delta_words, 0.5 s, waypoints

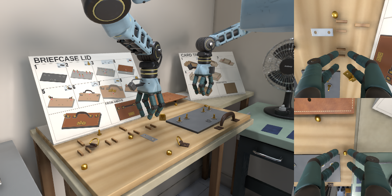R 266 220 948, 0 100 0, 75 0 67, 20, tips 19 -18 131, 19 18 131, -19 18 131, -19 -18 131. L 7 241 696, 1 100 0, -69 0 73, 20, tips 18 18 131, 19 -18 131, -19 -18 131, -19 18 131. Base. Camera 314, 0 26 97, 100 1 0

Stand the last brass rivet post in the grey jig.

R right 0 open 1t500499500i500500500m500500500r500500500 L left 91 down 1 near 41 cw 46 tipleft 1 open 1t500500500i500500500m500500500r500500500 B500500500
